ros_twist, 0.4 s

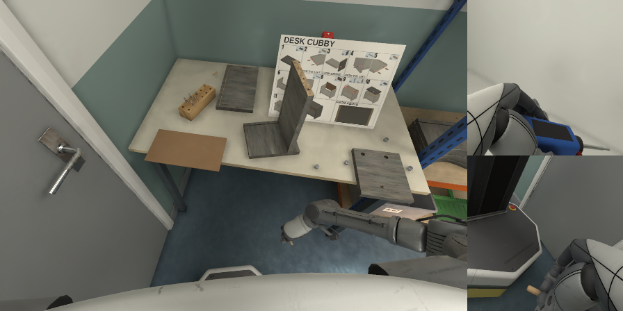R 319 -258 516, 0 0 -100, -23 97 0, 0, tips 18 42 123, 20 59 124, 7 48 70, -11 45 62. L 726 -33 1650, 62 51 -59, -74 15 -65, 35, tips 14 -24 133, 23 -75 136, 5 -75 136, -13 -67 131. Base. Head -5 56. Camera 126 -9 1463, 56 -5 -83, -9 -100 0

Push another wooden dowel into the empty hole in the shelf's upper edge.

right_twist: {linear: {x: -0.002, y: 0.000, z: 0.093}, angular: {x: 0.00, y: 0.00, z: 0.00}}
right_gripper: {position: 0.000}
right_thumb: {thumb_x: 0.000, thumb_y: 0.000, thumb_z: 0.000}
right_index: {index_x: 0.000, index_y: 0.000, index_z: 0.000}
right_middle: {middle_x: 0.000, middle_y: 0.000, middle_z: 0.000}
right_ring: {ring_x: 0.000, ring_y: 0.000, ring_z: 0.000}
left_twist: {linear: {x: 0.000, y: 0.000, z: 0.092}, angular: {x: 0.00, y: 0.00, z: 0.00}}
left_gripper: {position: 0.020}
left_thumb: {thumb_x: 0.000, thumb_y: 0.000, thumb_z: 0.000}
left_index: {index_x: 0.000, index_y: 0.000, index_z: 0.000}
left_middle: {middle_x: 0.000, middle_y: 0.000, middle_z: 0.000}
left_ring: {ring_x: 0.000, ring_y: 0.000, ring_z: 0.000}
cmd_vel: {linear: {x: 0.000, y: 0.000}, angular: {z: 0.000}}
head: {pan: 0.00, tilt: 0.00}
